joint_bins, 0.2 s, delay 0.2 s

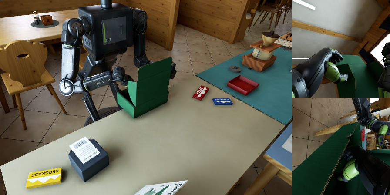R joints 19 25 -42 119 35 -69 -53, 411 -32 803, 54 -4 -84, -5 100 -8, 62, tips 15 8 124, 21 84 125, 4 86 125, -12 86 122, -27 88 109. L joints 0 4 5 99 132 -64 -100, 432 90 983, 50 -86 4, 4 -2 -100, 53, tips 14 -13 124, 21 -80 126, 4 -80 125, -13 -81 122, -28 -83 109. Torso joints 399. Base. Camera 1067 -601 1517, -58 53 -62, 64 77 6

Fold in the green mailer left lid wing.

128 128 128 128 128 129 128 178 128 128 128 128 128 128 128 128 128 128 128 128 128 128 128 148 124 124 97 133 110 96 137 129 127 128 128 128 128 128 128 128 128 128 128 128 128 128 129 128 128 128
